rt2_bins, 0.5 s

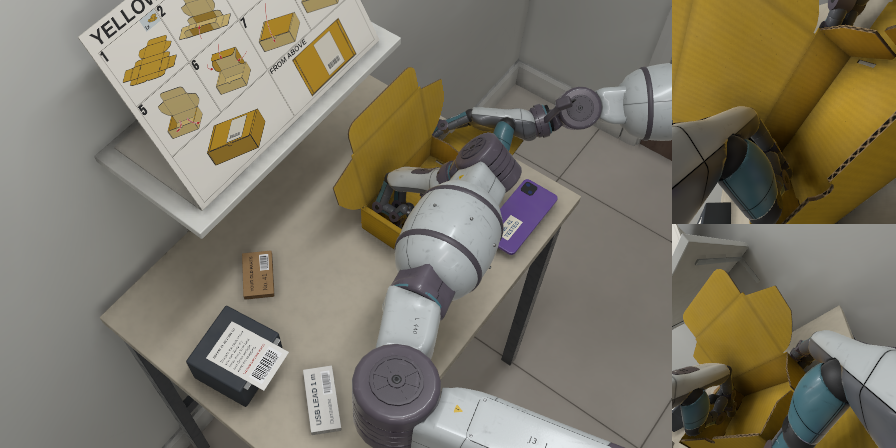R 811 -150 37, 1 94 -34, 100 -1 0, 119, tips 22 -14 151, 30 137 149, 6 136 151. L 815 30 28, 1 47 -88, -100 -2 -1, 0, tips 30 -54 100, 26 -60 154, 8 -55 93. Base. Camera 323 661 1338, 38 -37 -85, -75 -66 -5

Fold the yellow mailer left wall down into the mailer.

0 128 128 128 128 128 128 8 128 128 128 128 128 128 128 128 128 128 136 129 128 128 128 255 128 128 128 127 128 128 128 128 128 128 128 128
